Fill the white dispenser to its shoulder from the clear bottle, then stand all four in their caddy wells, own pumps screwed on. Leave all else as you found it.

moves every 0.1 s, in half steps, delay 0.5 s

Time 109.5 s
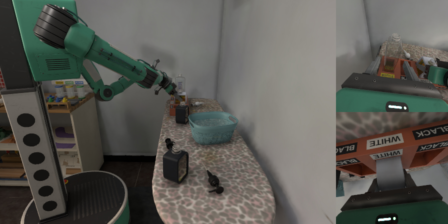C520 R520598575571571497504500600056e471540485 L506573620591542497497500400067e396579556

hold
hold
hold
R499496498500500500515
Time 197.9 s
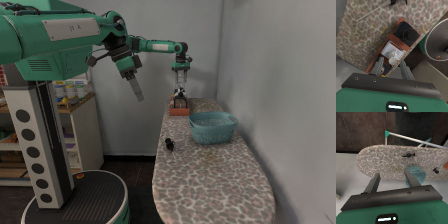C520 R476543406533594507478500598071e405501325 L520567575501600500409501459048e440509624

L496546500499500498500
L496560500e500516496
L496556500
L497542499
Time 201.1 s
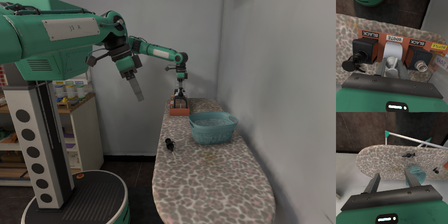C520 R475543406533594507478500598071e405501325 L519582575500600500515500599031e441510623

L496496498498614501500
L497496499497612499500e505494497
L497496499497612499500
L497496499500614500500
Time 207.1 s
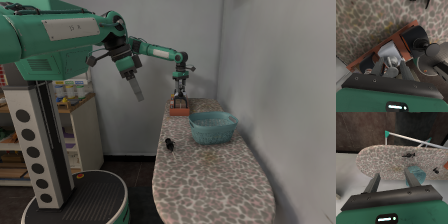C520 R475543406533594507478500598071e405501325 L519582575500600500429500429047e440512623

hold
hold
hold
hold
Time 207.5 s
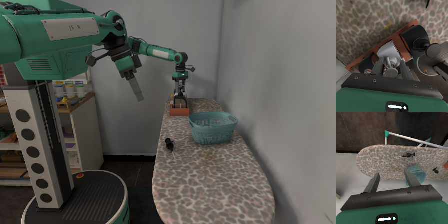C520 R475543406533594507478500598071e405501325 L519582575500600500429500429047e440512623

hold
hold
hold
hold
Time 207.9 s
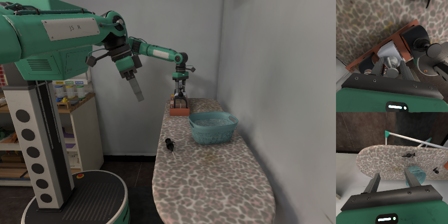C520 R475543406533594507478500598071e405501325 L519582575500600500429500429034e440512623

L497498499500524500500
L497498499500550500500
L499498498499578498500e506490499
L499498498499600498500
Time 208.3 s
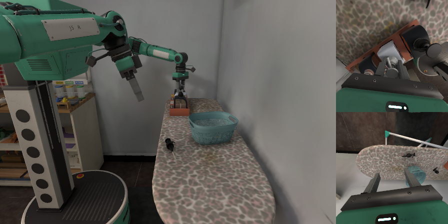C520 R475543406533594507478500598071e405501325 L519582575500600500429500429032e440512623

L497498499499612498500
L497498499499612498500
L497498499497614499500e505496497
L499498498497614499500
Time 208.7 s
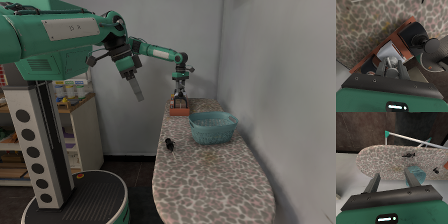C520 R475543406533594507478500598071e405501325 L519582575500600500415500448032e441511623

L499500498497614499500
L499500498499614498500e506490499
L499500498497612499500
L499498498497612499500
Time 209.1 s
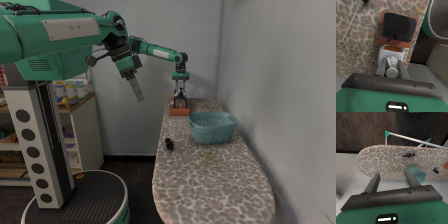C520 R475543406533594507478500598071e405501325 L519582575500600501403500525032e441510623

L497500499497614499500
L497500499497614499500
L497500499497612499500e503494498
L497500499497614499500
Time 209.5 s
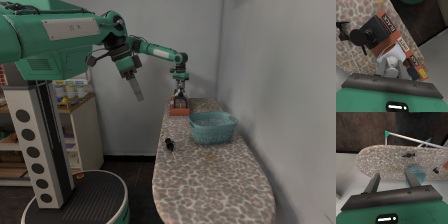C520 R475543406533594507478500598071e405501325 L519583575500600501453499588032e442508623

L497500499498614501500
L496500498498612501500
L496500498498602501500e507496496
L497498499497592502500
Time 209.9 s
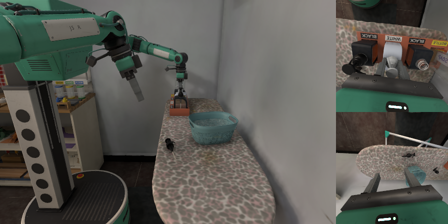C520 R475543406533594507478500598071e405501325 L519583575500600501532499595032e442508623

L497498499497578502500
L496498498498568501500
L496498498500560500500
L496498498500554500500e507496496
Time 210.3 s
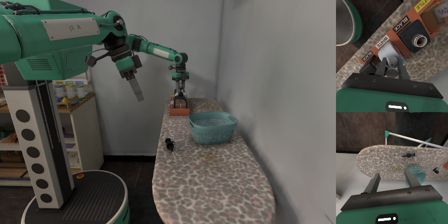C520 R475543406533594507478500598071e405501325 L520583575501600501591499543032e442507623

L496498498500550500500
L497498499500546500500
L497498499500530500500
L498498501
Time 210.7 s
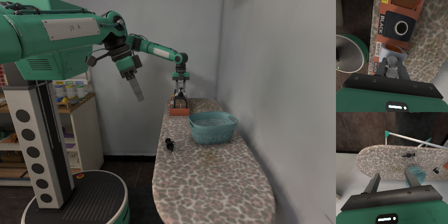C520 R475543406533594507478500598071e405501325 L520583575500600500600500491032e442506623

hold
hold
L498498501500504500517
hold
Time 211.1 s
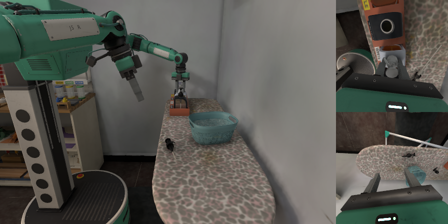C520 R475543405533594507478500598071e405501325 L519583575500600500591500460032e442506623

hold
hold
L497490499500500500500
L497474499
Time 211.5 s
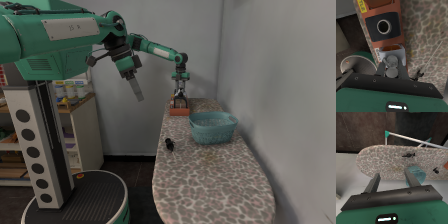C520 R475543405533594507478500598071e405501325 L519583575500600500591500458031e442506623

L499452498500502500500
L499430498498504501500
L497420488497514499513e502472503
L495426473493528497500e502470503
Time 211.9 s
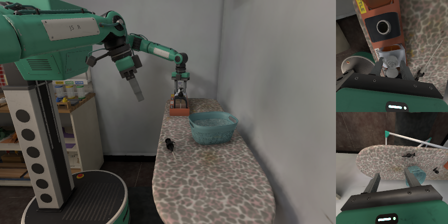C520 R475543406533594507478500598071e405501325 L519583575500600500590500457048e442505623

L490442450491540496500
L487460426491552496500
L484474404490558495500
L481482392488560491500
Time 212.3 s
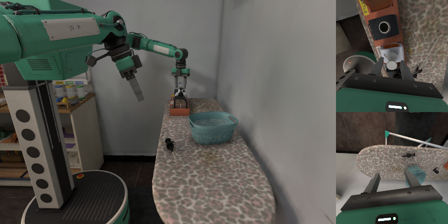C520 R475543406533594507478500598071e405501325 L519572574500600500589500455052e442501625

L479488384488560491500
L478492380489558490500e543508460
L479496377488558488500e544508457
L480500379489556486500e545510451
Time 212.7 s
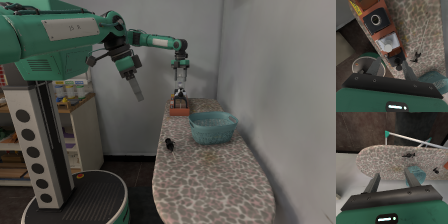C520 R475543406533594507478500598071e405501325 L518561562501600494570495429061e444499623

L477504378489554486500
L477506378489554486500
L478508380491554485500
L481510380490552483500
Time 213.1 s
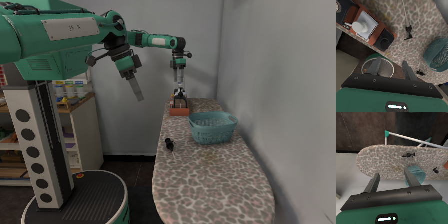C520 R475543406533594507478500598071e405501325 L514559538503599485534485407061e452500616

L480514379490552483500e541520433
L479520381491552482500e541518426
L479522384492552479500
L478528383491552477500
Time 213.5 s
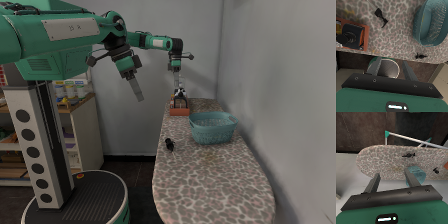C520 R475543405533594507478500598071e405501325 L510560512505597476492477403061e461504604

L480534386491552477500
L479540389492552475500
L480550395492550475500
L482560401491550473500e511532425
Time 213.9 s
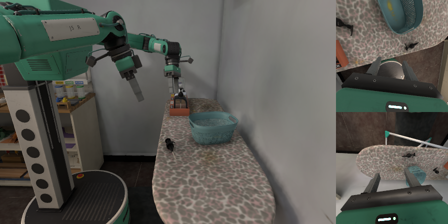C520 R475543405533594507478500598071e405501325 L506564486507595468454475415061e470509589

L484572416491548473500e503538432
L488578435493544474500e498540443
L491576454495536480500e506510452
L493560474496524486500e519462458
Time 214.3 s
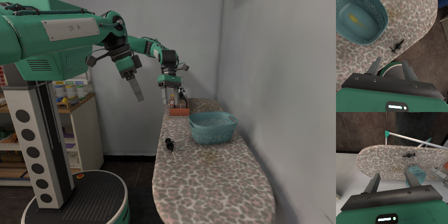C520 R475543405533594507478500598071e405501325 L502572462509592461422482441061e475516572

L499534491498512492500e519448470
L499512503498504497500e509472485
Le502492496
L498498504
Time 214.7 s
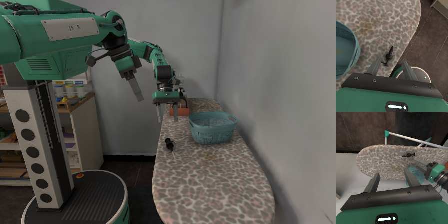C520 R475544405533594508478500598071e405501325 L499588445510588453404496472061e476521559

hold
hold
hold
hold
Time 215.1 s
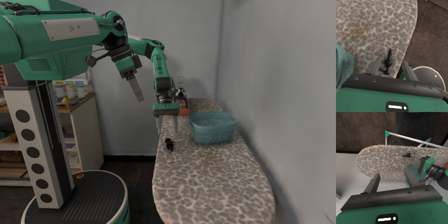C520 R475543405533594508478500598071e405501325 L499594442510587451402500480061e478515555

hold
hold
L498498504
hold
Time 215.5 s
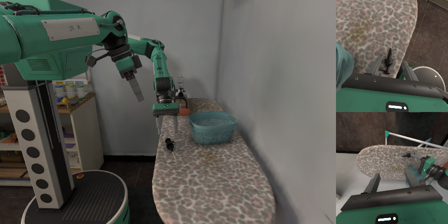C520 R475543405533594508478500598071e405501325 L499595442510587451402500480061e478514555

hold
hold
L504514500e506488482
L509532499e510474466
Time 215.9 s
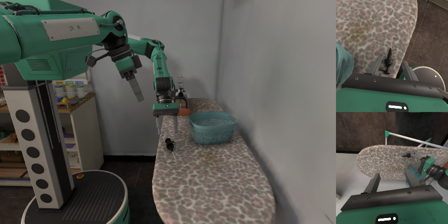C520 R475543405533594508478500598071e405501325 L499594442510587451402500480061e478514555

L509552499e510474454
L506562499e506480449
L501558502e502494454
L500542504e501498467
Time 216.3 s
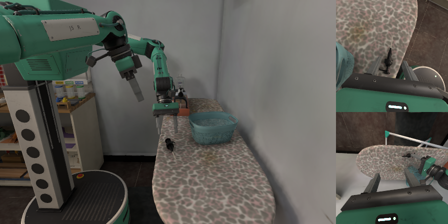C520 R475543405533594508478500598071e405501325 L499595443510587451402500480061e478513554

L498526504e499502479
L497512502e499502487
hold
hold
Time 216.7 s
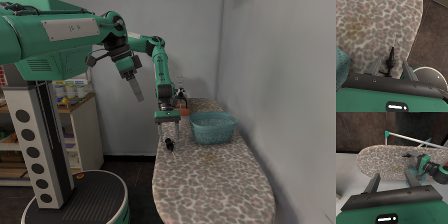C520 R475544405533594507478500598071e405501325 L501605442510587451402500480061e480510547

hold
L498498501500500500461
hold
hold
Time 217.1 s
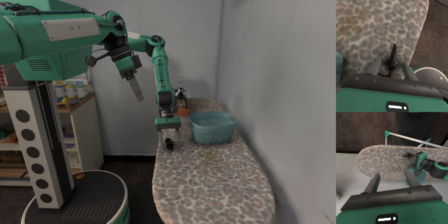C520 R475543405533594508478500598071e405501325 L501611442510587451402500480061e480509542

hold
hold
hold
hold
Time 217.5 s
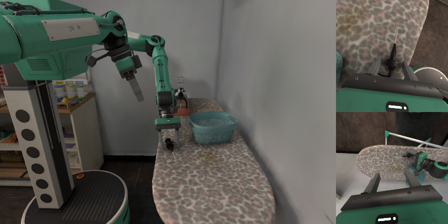C520 R475543405533594508478500598071e405501325 L501612442510587451402500480040e480509542

hold
hold
hold
L499486503
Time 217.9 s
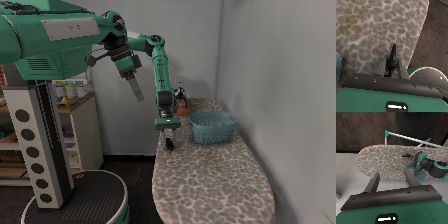C520 R475543405533594508478500598071e405501325 L501612442510587451402500480031e480509542

L498470504
L498444504501494502500
L498420508500484504500
L499402517499470510500e508430533
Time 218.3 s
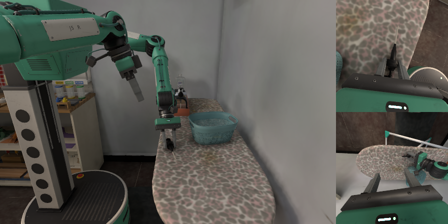C520 R475543405533594508478500598071e405501325 L501612442510587451402500480031e480509542

L500394531498458515500e505426539
Re504502502 L501394544497448518500e500432554
L502402557497442518500
L501418567495438519500
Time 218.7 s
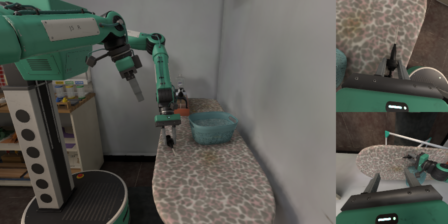C520 R475543405533594508478500598071e405501325 L501604442511587452403499477031e481501545

L505424574494436520500
L502438581493438519500
L502442583493438519500
L503448585490438518500
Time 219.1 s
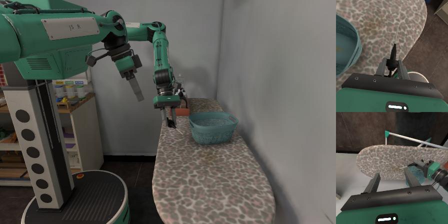C520 R475544405533594508478500598071e405501325 L502582449517587454416489447031e481487557

L502454588489436516500e470486582
L503460590488436514500e466490579
L504462591487438513500e462494580
L503468594485438514500e456502581
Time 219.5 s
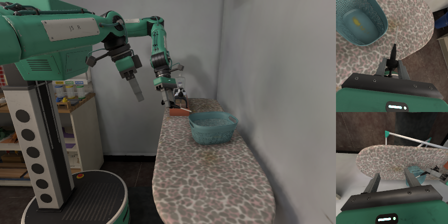C520 R475543405533594508478500598071e405501325 L503567465525588459450476417031e477481574

L503468594484438512500e453506580
L502472595481436511500e447508579
L503474597480438510500
L503480597480438510500
